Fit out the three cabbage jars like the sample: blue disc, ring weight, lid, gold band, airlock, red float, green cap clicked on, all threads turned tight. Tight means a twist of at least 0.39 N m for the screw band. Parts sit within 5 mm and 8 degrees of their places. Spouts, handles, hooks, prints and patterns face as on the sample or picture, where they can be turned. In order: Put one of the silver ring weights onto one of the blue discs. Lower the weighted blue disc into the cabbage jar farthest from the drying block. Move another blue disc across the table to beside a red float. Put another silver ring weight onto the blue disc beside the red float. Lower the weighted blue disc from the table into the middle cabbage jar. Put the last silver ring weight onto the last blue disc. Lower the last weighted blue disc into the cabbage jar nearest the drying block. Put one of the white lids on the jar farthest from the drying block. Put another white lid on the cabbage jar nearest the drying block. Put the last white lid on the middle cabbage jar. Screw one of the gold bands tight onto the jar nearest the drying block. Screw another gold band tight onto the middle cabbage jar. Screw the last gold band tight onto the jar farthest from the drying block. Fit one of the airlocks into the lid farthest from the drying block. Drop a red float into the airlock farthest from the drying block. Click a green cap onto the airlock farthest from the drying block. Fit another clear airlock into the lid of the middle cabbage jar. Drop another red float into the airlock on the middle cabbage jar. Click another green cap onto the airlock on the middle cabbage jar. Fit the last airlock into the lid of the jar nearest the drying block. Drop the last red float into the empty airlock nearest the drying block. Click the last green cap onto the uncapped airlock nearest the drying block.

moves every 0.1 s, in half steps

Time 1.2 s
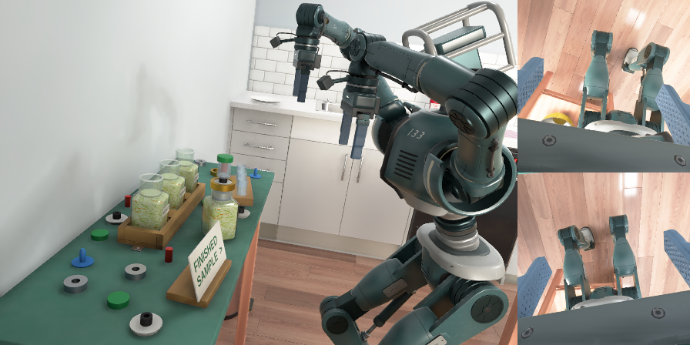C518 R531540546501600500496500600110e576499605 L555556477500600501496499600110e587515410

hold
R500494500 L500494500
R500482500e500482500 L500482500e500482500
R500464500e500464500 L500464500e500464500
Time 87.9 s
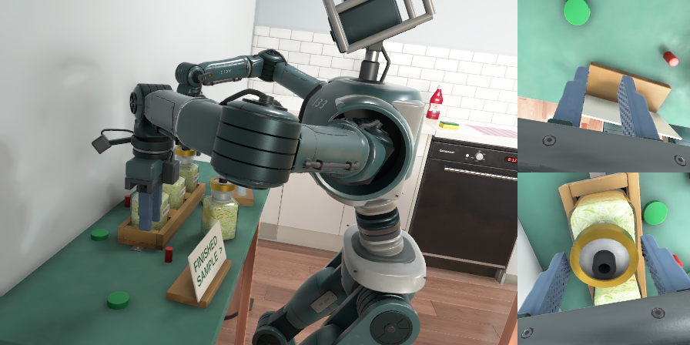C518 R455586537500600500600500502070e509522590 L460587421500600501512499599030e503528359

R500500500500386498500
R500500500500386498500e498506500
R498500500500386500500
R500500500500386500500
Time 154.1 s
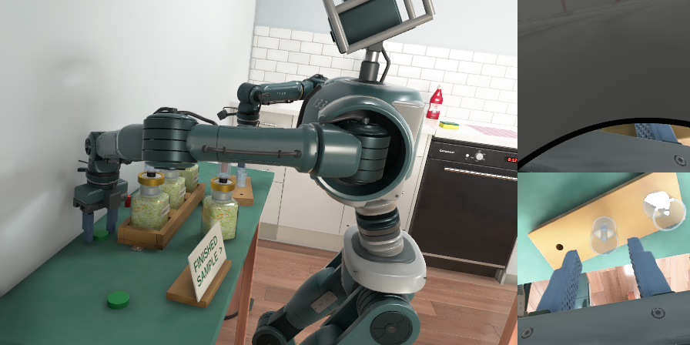C518 R497598563501600500512500599046e553539612 L420621467494600503550500587052e470544411

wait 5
L500500500500500500490
hold
hold
hold
hold
L500488500
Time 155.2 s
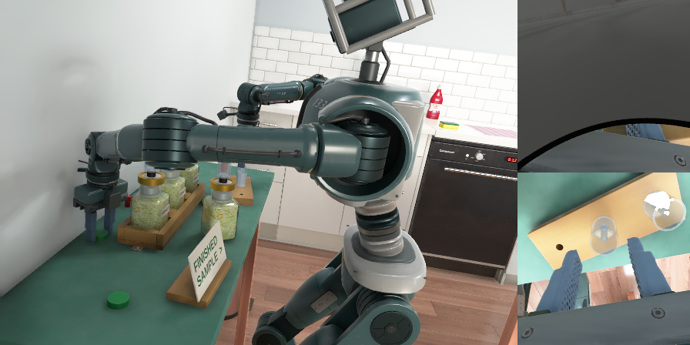C518 R497598563501600500512500599046e553539612 L420621467494600503550500587037e470544411

L500474500
L500448500
L500428500
L500408500
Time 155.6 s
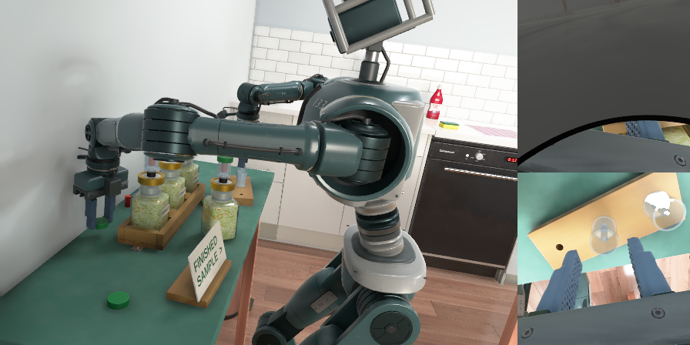C518 R497598563501600500512500599046e553539612 L420611467493600503550501587037e470539409

L504400500
L508394503502500502500
L512394503
L520396506502502504500
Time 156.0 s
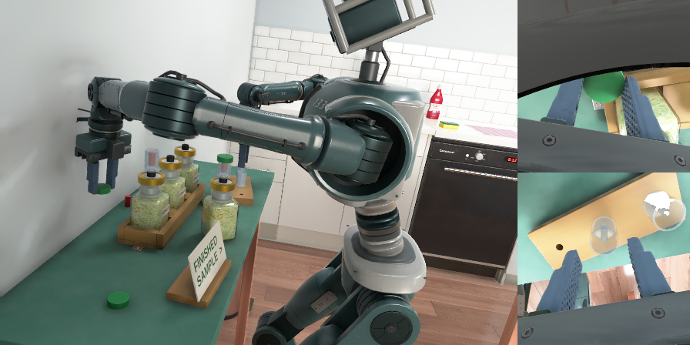C518 R497598563501600500512500599046e553539612 L421590468492600504550500587037e472529407

L527400508504500506500
L539404511505500508500e520444475
L549410512507500511500
L561420517509500515500
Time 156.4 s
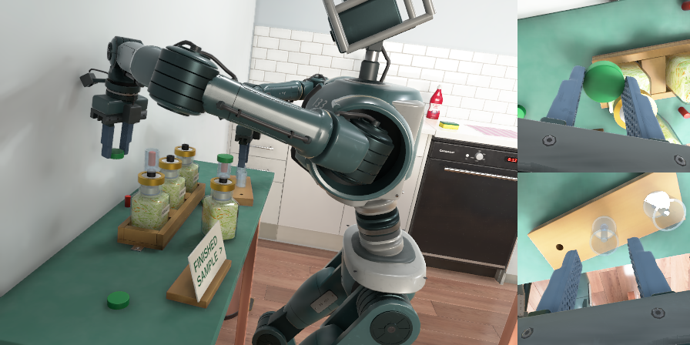C518 R497598563501600500512500599046e553539612 L429569470486599508550500587037e476518402

L571432519511500517500
L575456520511500517500
L571480519509500515500
L547502514507500509500
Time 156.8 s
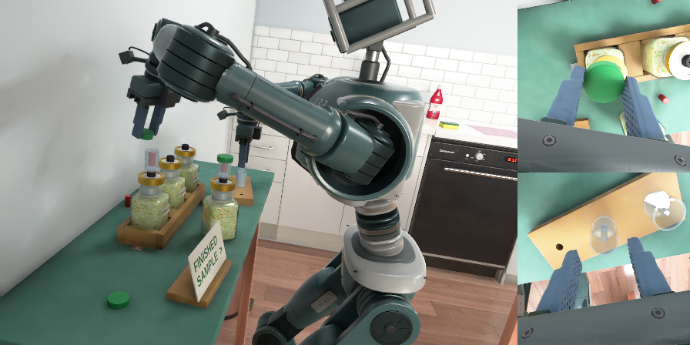C518 R497598563501600500512500599046e553539612 L444559474474595515550500587037e480512395

L525514508504500504500
hold
L502506500
hold
hold
